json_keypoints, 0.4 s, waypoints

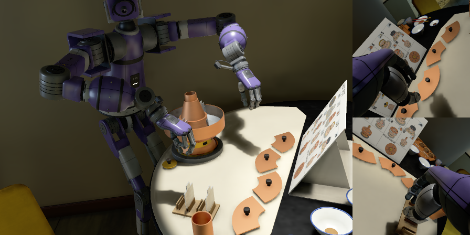R 535 -186 175, 6 2 -100, 94 32 7, 14, tips 14 32 125, 24 62 126, 6 61 126, -10 40 66. L 559 162 216, 0 0 -100, -96 29 0, 29, tips 15 -25 124, 24 -69 125, 6 -69 125, -10 -40 66. Base. Camera 1248 -812 712, -70 60 -40, 69 71 -14
{"right": {"points": [527.5, -188.2, 294.3, 518.8, -191.4, 173.4, 551.3, -180.2, 175.7], "thumb": [14.5, 31.9, 124.8], "index": [23.5, 61.7, 126.0], "middle": [6.4, 61.1, 125.7], "ring": [-9.8, 40.3, 65.9]}, "left": {"points": [559.1, 162.9, 335.8, 536.1, 169.6, 215.7, 582.6, 155.4, 215.9], "thumb": [14.9, -25.3, 124.5], "index": [23.5, -68.9, 125.0], "middle": [6.4, -68.9, 125.0], "ring": [-9.9, -40.1, 66.3]}, "base": [0.0, 0.0, 0.000]}

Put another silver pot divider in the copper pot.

{"right": {"points": [597.4, -257.7, 254.5, 588.3, -260.7, 133.6, 620.8, -248.8, 135.8], "thumb": [14.5, 32.4, 124.8], "index": [24.2, 61.0, 126.1], "middle": [6.3, 61.1, 125.7], "ring": [-9.8, 40.3, 66.0]}, "left": {"points": [559.5, 162.6, 336.4, 536.5, 169.3, 216.3, 583.2, 155.0, 216.5], "thumb": [15.0, -25.0, 124.5], "index": [23.4, -68.8, 124.8], "middle": [6.4, -69.0, 124.9], "ring": [-9.9, -40.1, 66.7]}}
